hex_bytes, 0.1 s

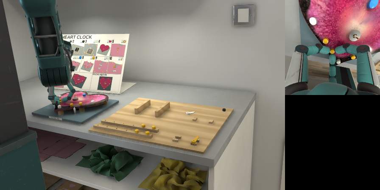R -368 410 1188, 0 100 0, 74 0 -68, 16, tips 0 -17 136, 15 9 136, -13 8 137. Base. Camera 1314, -2 32 95, 100 7 0

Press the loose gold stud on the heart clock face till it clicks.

8008067C5800800800DAE800800800800800800800800800800800800
